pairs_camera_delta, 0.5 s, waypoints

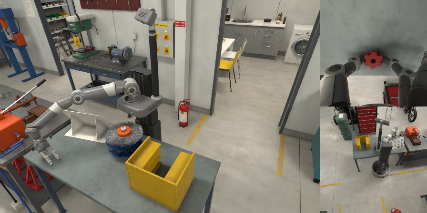R -904 398 1592, 4 83 55, 85 26 -46, 44, tips 0 -36 176, 30 125 157, 0 32 178, -30 125 157. Base. Camera 1192, -4 -83 -55

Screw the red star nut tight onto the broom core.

position x=+0 y=-1 z=-1 grip=-22 thumb thumb_x=+0 thumb_y=+26 thumb_z=-8 index index_x=+0 index_y=-8 index_z=+7 middle middle_x=+0 middle_y=-40 middle_z=-16 ring ring_x=+0 ring_y=-8 ring_z=+7 | base forward=+0 left=+0 turn_left=+0.0
